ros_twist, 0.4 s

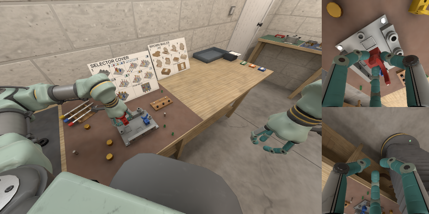R 375 -299 993, 0 0 -100, -88 47 0, 23, tips 0 -20 147, 16 10 146, -16 9 146. L 381 297 925, 18 0 -98, 62 78 11, 25, tips 0 20 145, 19 -11 146, -18 -10 146. Base. Head 15 46. Camera 101 21 1376, 67 18 -72, 26 -97 0

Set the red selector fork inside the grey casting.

right_twist: {linear: {x: 0.001, y: 0.000, z: 0.000}, angular: {x: 0.00, y: 0.00, z: 0.00}}
right_gripper: {position: 0.023}
right_thumb: {thumb_x: 0.000, thumb_y: 0.000, thumb_z: 0.000}
right_index: {index_x: 0.000, index_y: 0.000, index_z: 0.000}
right_middle: {middle_x: 0.000, middle_y: 0.000, middle_z: 0.000}
left_twist: {linear: {x: -0.001, y: 0.000, z: -0.067}, angular: {x: 0.01, y: -0.01, z: -0.02}}
left_gripper: {position: 0.010}
left_thumb: {thumb_x: 0.000, thumb_y: 0.000, thumb_z: 0.000}
left_index: {index_x: 0.000, index_y: 0.000, index_z: 0.000}
left_middle: {middle_x: 0.000, middle_y: 0.000, middle_z: 0.000}
cmd_vel: {linear: {x: 0.000, y: 0.000}, angular: {z: 0.000}}
head: {pan: 0.00, tilt: 0.00}
